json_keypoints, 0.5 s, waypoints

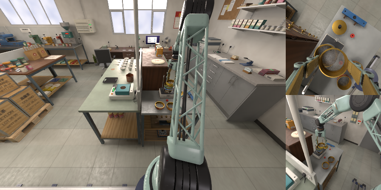R 566 -717 230, -2 1 -100, -96 26 2, 106. Base. Camera 46 155 804, 59 -50 -63, -65 -76 0
{"arm": {"points": [568.7, -718.2, 349.9, 627.0, -733.9, 228.6, 505.6, -700.9, 231.2]}, "base": [0.0, 0.0, 0.000]}

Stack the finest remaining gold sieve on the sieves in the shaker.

{"arm": {"points": [596.8, -733.6, 349.3, 651.7, -748.7, 229.3, 541.8, -718.9, 229.3]}}
